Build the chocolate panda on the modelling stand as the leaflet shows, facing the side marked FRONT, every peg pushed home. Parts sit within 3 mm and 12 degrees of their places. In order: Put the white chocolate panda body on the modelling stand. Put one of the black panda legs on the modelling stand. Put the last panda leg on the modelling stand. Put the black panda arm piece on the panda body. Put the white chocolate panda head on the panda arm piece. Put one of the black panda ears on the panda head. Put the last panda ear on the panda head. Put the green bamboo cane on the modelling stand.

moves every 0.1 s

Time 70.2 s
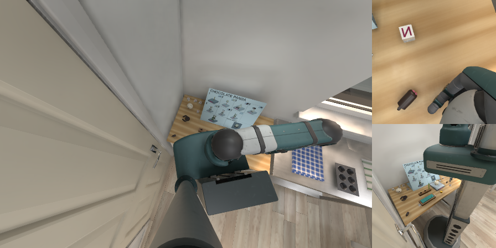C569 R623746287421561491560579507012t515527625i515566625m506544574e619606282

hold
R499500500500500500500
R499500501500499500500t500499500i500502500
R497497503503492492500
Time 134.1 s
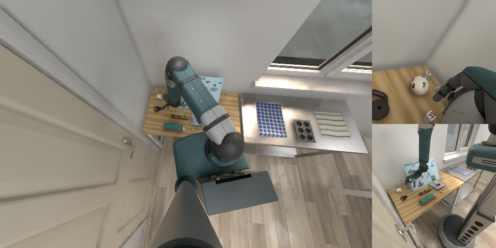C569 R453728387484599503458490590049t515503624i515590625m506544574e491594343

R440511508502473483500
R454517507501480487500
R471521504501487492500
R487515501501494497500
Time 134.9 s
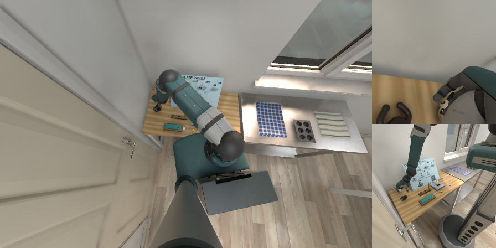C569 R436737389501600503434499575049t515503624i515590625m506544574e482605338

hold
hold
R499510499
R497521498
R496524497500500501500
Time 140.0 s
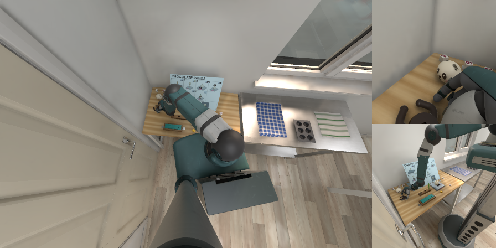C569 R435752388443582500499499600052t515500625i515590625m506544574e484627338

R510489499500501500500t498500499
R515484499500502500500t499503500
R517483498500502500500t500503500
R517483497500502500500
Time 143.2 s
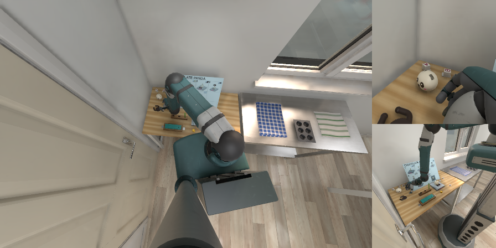C569 R446741386443582504504498600035t516512614i515581612m506544574e487614342

Rt501511501i502488495m500500498
Rt500499499i500499497m500500501
Rt499501498i500498500m499500500
Rt499496494i499506500m500500501
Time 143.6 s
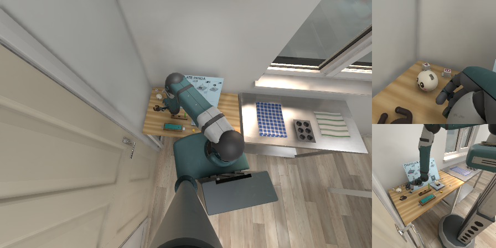C569 R446741386443582504504498600029t515516612i516577610m506544574e487614342

Rt500498496
Rt500498497
hold
Rt500500499
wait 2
R494499499505488489500
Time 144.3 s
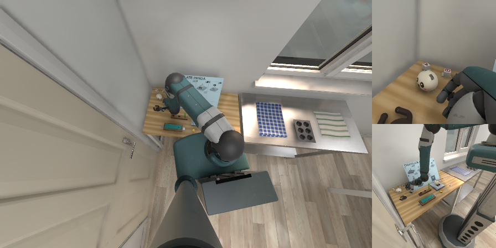C569 R446741386443582504504498600032t516514608i515579609m506544574e487614342

R487498499509476477500
R484497499511471474500
R484498498511471475500
R484498497511470475500
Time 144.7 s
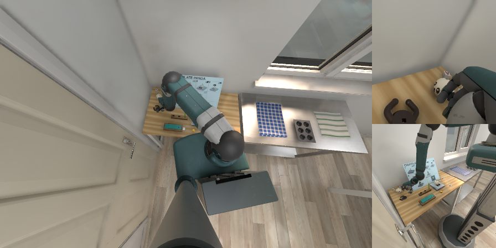C569 R441741386474597501463489592032t516514608i515579609m506544574e484609340

R485499497510469476500
R485505497510470478500
R485512498509472481500
R489521499506482488500
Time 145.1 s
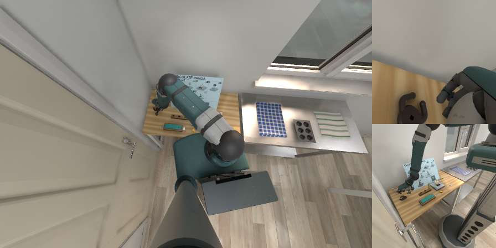C569 R436744385505599512424496565032t516514608i515579609m506544574e480611337

R493526500502493495500
R497523501
R499518501
R500514501
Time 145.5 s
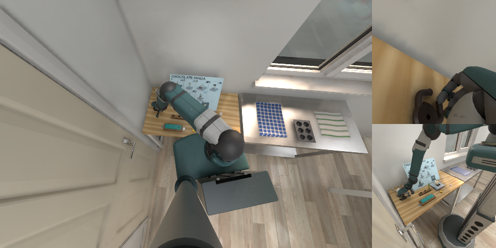C569 R434753386509599514420499560032t516514608i515579609m506544574e480621336

R500511500
R500506500
hold
hold
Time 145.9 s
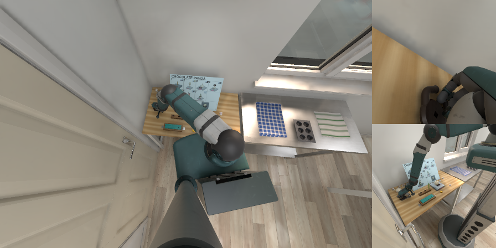C569 R434756386508599514420498560032t516514608i515579609m506544574e480625336

Rt501505498i501495498
hold
hold
Rt501505499i501495500
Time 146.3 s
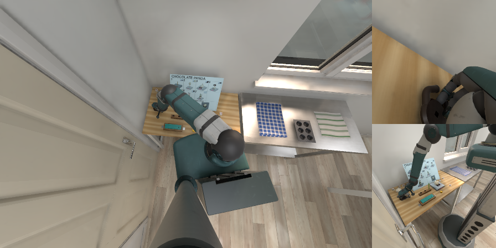C569 R434756386508599514420498560025t517519606i516575607m506544574e480625336

Rt500501500i500498500
Rt500502499i500498499m500500497
R500500500498504502500i500498499
R500500501494512506500t500503499i501497499m500500497
R500500501491517509500t500502500m500500497
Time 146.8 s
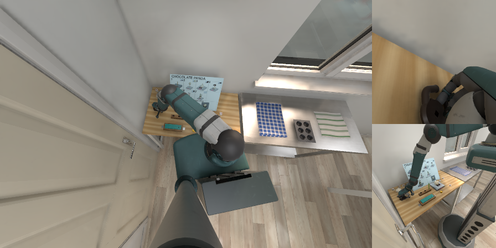C569 R434756386505599509425498567025t517520606i516575607m506544571e481625336

R501500500490519510500m500500497
R501500500491519511500
R501499500492519512500m500500497
R501500500492519512500
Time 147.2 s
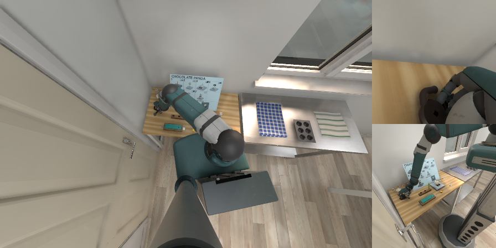C569 R434756385489599496448498585025t516519606i517574607m506544568e482625337

R501500500493518513500
R501501500494518514500
R501501500495518515500
hold
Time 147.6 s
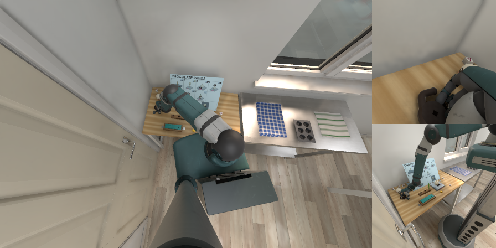C569 R433756385467594493473498596025t516519607i517574607m506544566e482627337

R500500499501498498500
R499500500503489491500
R499500500504486488500
R500500500503489491500
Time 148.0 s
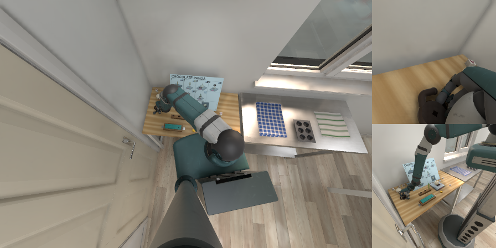C569 R433756385474596493466498594025t517519607i517574607m506544566e482626337

R500499500502495496500
hold
hold
Rt500503499i500497499
Rt500504499i500496499m500501499
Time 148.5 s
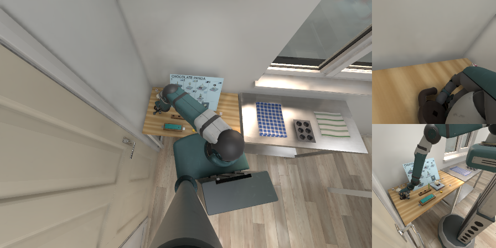C569 R434756385480598493459498591024t517520606i517574607m506544566e482625337

R500497500m500501498
R500493500
R500490500m500500498
R502487499500499498500
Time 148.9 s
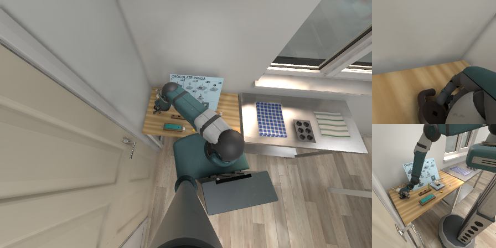C569 R434753385480598493459498591024t516520606i517573607m506545564e482623337

R511479497499493491500
R522472494499485483500t501504499i501495499
R532473491497478477500
R539477489495472474500
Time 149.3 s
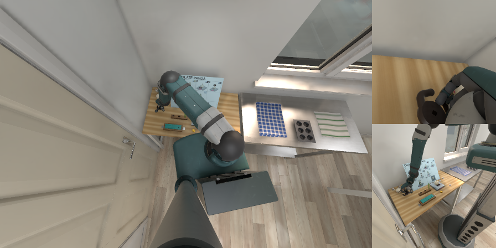C569 R445743382509599490439514578023t517521606i517573608m506544563e483608339

R541481488493469474500
R542482487491467476500
R542482486490465478500
R542482485488464481500
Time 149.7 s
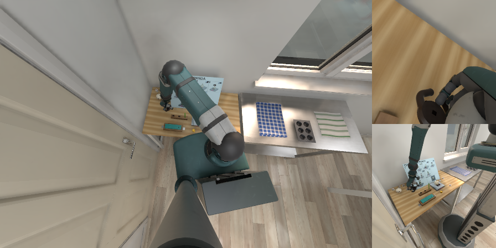C569 R464735376546588493419545538023t517521606i517573608m506544563e487596341

R541481485487464483500
R539480484486463487500
R538479483486462490500
R539479482484462492500
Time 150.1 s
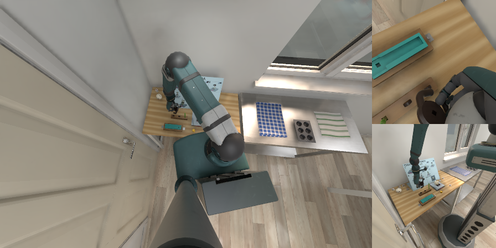C569 R482726369561579508423562482023t517521606i517573608m506544563e491588342

R540482484482463494500
R541486487481464497500
R543490490479464500500
R546493492477465504500
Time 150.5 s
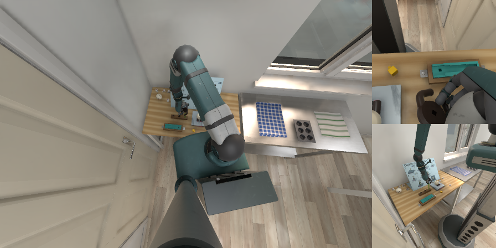C569 R500720365555581518449550430023t517521606i517573608m506544563e499584345

R549498494475468508500
R549502497475471511500
R547506499476475515500
R542510499478479516500
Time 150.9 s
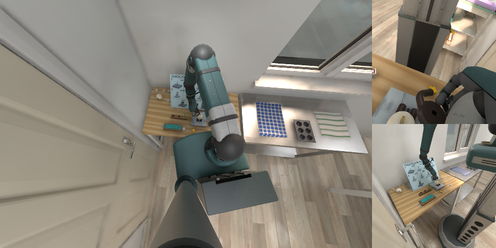C569 R521722363533594505478513403023t517521606i517573608m506544563e514588352

R530515499484486514500
R518518499490492509500
R506512499496497504500
R500504499499499501500
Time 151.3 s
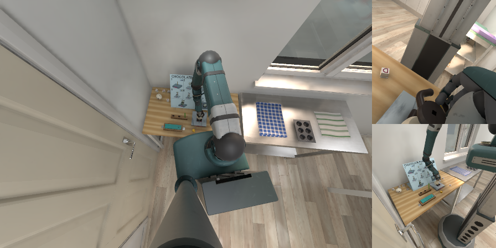C569 R528728363521598496488498401023t517521606i517573608m506544563e523598355

hold
hold
hold
hold
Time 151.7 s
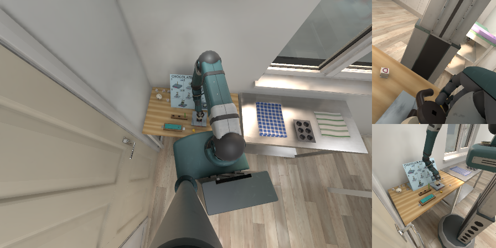C569 R527728363521598496488498401023t517521606i517573608m506544563e522598356

R499500501
hold
hold
hold
R500502500495499501500
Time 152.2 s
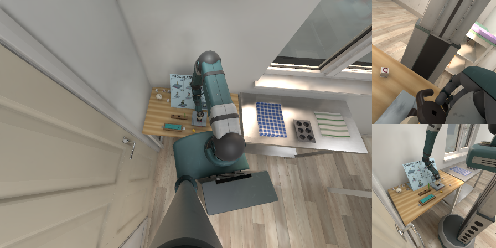C569 R527728363521598496488498401023t517521606i517573608m506544563e522598356

R500504499490497501500
R501507499490497502500
R501508500492498502500
R500507499495499501500
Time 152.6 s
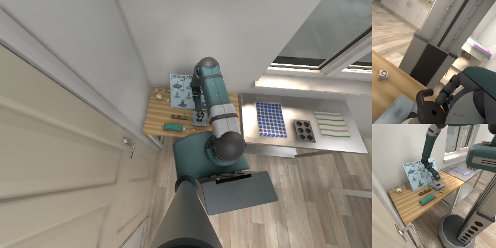C569 R528730362519597483493485401023t517521606i517573608m506544563e523607356

R500506499
R500506500
R500506500500500500500
R500504500
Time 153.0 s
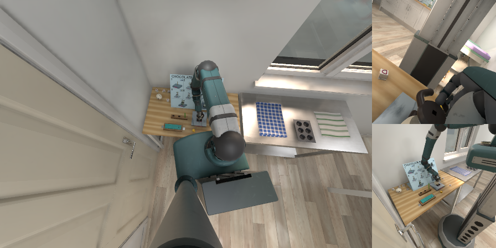C569 R528733362519596482493483402023t517521606i517573608m506544563e523611357

Rt500503501i501495498m500501499
hold
hold
R500505500499503496500t500502500i500497499m500499502
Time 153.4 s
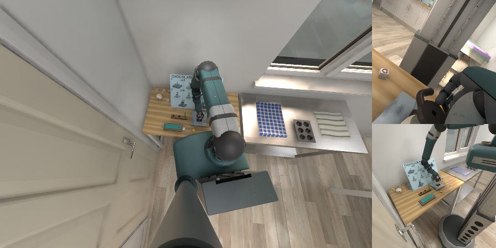C569 R528733362519596482493483402024t517520607i517573608m506545563e523611357

R500510500498505493500m500499503
R499512500498505494500t500502499m500499504
R499511500499503496500
R500509500500502498500
